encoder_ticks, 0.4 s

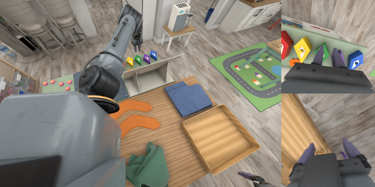R joints 41 -13 9 79 -36 -115 34, 629 -158 147, 15 2 -99, -2 -100 -2, 94. L joints 117 66 125 49 44 44 73, 191 858 83, 0 0 -100, 92 39 0, 30. Torso joints 473. Base. Head 86 63. Camera 165 63 706, 3 45 -89, 100 -7 0
2513,1905,2150,2946,1636,742,2435,94,3374,2797,3467,2601,2554,2549,2878,30,473,0,0,2048,3025,2764

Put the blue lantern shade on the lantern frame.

2510,1904,2150,2950,1635,740,2435,94,3375,2798,3464,2602,2555,2547,2877,30,473,80,16,1999,3025,2764
